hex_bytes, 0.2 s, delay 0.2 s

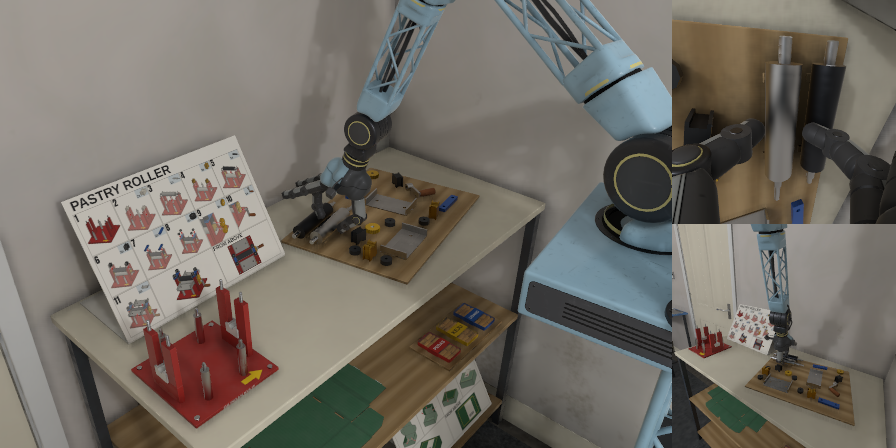R -14 810 1348, -29 94 18, -81 -34 48, 39, tips 0 -32 176, 30 122 159, 0 30 178, -30 122 159. Camera 1707, 0 52 85, 100 1 0

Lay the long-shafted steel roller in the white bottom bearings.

8077FC811800800800D118008008008008008008007E7800800800800
